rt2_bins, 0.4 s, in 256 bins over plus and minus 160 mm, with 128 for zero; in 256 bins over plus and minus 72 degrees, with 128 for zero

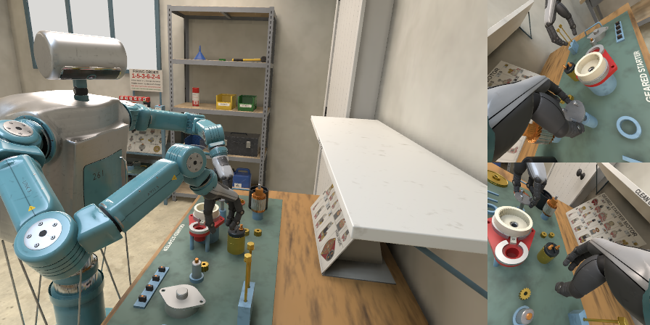R 544 -128 937, 0 1 -100, 71 70 0, 37, tips 15 21 124, 24 72 125, 6 73 125. L 489 137 901, 2 -2 -100, -64 77 -3, 31, tips 15 -14 124, 16 -77 125, 6 -44 64. Base. Camera 689 -817 1327, -13 95 -30, 99 15 4

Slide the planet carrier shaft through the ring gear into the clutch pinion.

0 128 128 128 128 128 128 158 128 128 128 128 128 128 128 128 128 128 128 164 128 128 128 212 128 128 128 128 128 128 128 127 128 128 128 128
